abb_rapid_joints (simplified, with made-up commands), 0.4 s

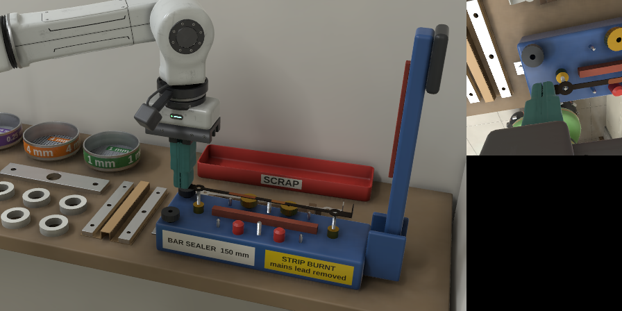R joints -14 81 82 85 -81 -97 -60, 778 -268 104, 0 0 -100, -18 -98 0, 0. Torso joints 305. Camera -92 -416 618, 88 8 -48, 10 -99 3
MoveAbsJ [-13.6,81.0,82.1,85.3,-80.6,-97.0,-59.9], v10, fine, tool0;
g_MoveTo 0.0;
Set_torso [305.4];

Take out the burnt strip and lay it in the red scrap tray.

MoveAbsJ [-9.7,84.2,79.8,72.6,-78.6,-95.8,-51.7], v200, fine, tool0;
